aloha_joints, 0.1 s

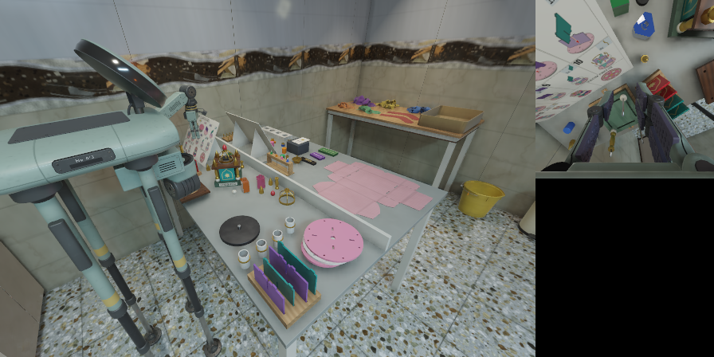R joints -102 108 69 79 75 114 48, 490 463 218, -1 0 -100, -53 -85 0, 34. Torso joints 574. Base. Camera 31 -846 663, 52 69 -51, 78 -62 -4
[-1.781, 1.877, 1.197, 1.384, 1.317, 1.985, 0.845, 0.28, 0.574, 0.000, 0.000, 0.000]

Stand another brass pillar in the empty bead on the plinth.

[-1.781, 1.877, 1.197, 1.384, 1.317, 1.985, 0.846, 0.28, 0.574, 0.013, -0.036, -0.003]
